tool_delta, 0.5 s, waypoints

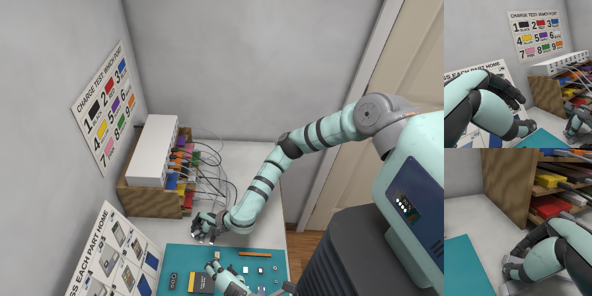R -87 862 452, -53 79 -32, -51 0 86, 4, tips 12 27 104, 13 51 105, 5 37 56. L 5 667 264, -17 69 70, 84 47 -26, 26, tips 13 -20 104, 18 -58 105, 4 -58 105. Base. Camera 875, 0 71 70, 100 0 0

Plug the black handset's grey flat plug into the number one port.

R511506507493500507496t500506499i501495498m500500500 L500500500500500500501t500500500i500500500m500500500 B500500500
